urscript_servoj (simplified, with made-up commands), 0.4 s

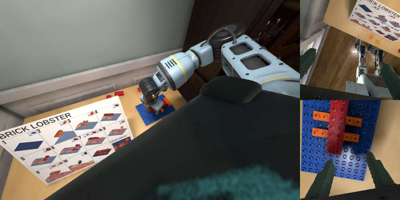R joints 112 45 -120 119 -110 72 -26, 401 -238 81, 5 -15 -99, -96 -27 -1, 53. L joints 11 140 44 84 -40 113 -151, 371 333 633, 0 0 -100, 0 -100 0, 110. Torso joints 446. Base. Head -35 54. Camera 150 -42 610, 48 -34 -81, -58 -82 0
right: servoj([1.9536, 0.7829, -2.0931, 2.0763, -1.9226, 1.2533, -0.4567])
right: rq_move(131)
left: servoj([0.1918, 2.4393, 0.7656, 1.4591, -0.6904, 1.9646, -2.6268])
left: rq_move(0)
set_torso([0.446])
set_base([0.000, 0.000, 0.0000])
set_head([-0.6135, 0.9419])

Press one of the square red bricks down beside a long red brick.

right: servoj([1.9379, 0.7734, -2.1598, 2.2633, -2.0613, 1.1927, -0.7504])
left: servoj([0.1944, 2.4408, 0.7669, 1.4565, -0.6897, 1.9672, -2.6271])
set_base([0.000, 0.000, -0.0002])
